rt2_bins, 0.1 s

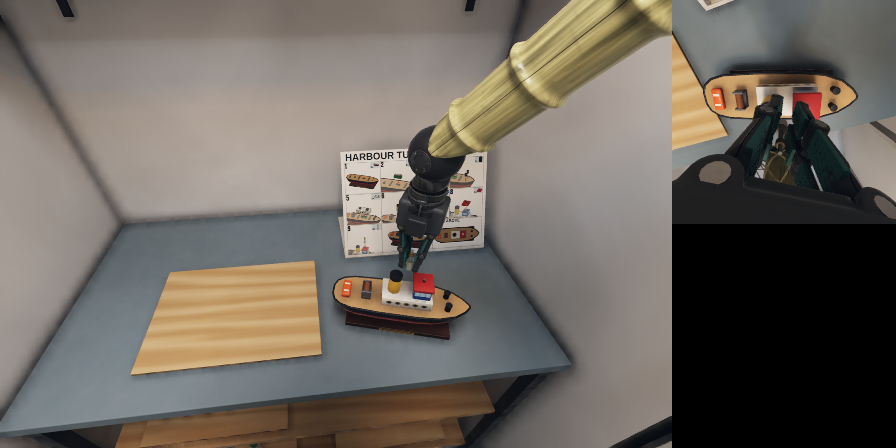R 552 -213 201, 0 0 -100, -55 -84 0, 15. Camera 134 -9 660, 76 -8 -65, -11 -99 0

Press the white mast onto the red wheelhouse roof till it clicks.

0 126 120 124 128 128 126 255
